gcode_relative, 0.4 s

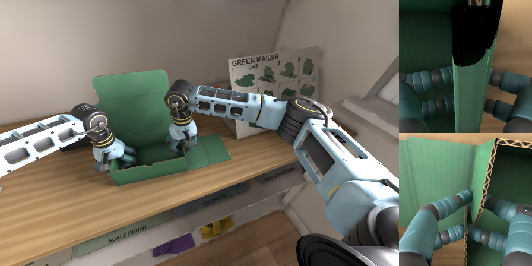R 504 -120 32, 1 1 -100, 0 100 1, 0, tips 19 4 127, 19 16 123, -19 6 107, -19 -6 106. L 532 109 0, 0 -1 -100, 10 99 -1, 5, tips 19 12 106, 19 -10 105, -19 -10 105, -19 11 105. Base. Camera 124 -30 493, 66 -26 -70, -36 -93 0

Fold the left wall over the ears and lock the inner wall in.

T1 G91 G1 X0.4 Y-0.1 Z-0.3 A0.0 B0.0 C0.0 S5.6
T1 M100 (thumb) -1.0 -36.4 14.6
T1 M100 (index) 0.0 6.0 0.0
T1 M100 (middle) 0.0 2.1 3.3
T1 M100 (ring) 0.0 -2.2 3.6
T2 G91 G1 X1.7 Y0.9 Z23.0 A0.4 B0.2 C-0.5 S5.8
T2 M100 (thumb) 0.0 3.4 1.3
T2 M100 (index) 0.0 -3.4 1.6
T2 M100 (middle) 0.0 -3.8 2.0
T2 M100 (ring) 0.0 5.9 1.5
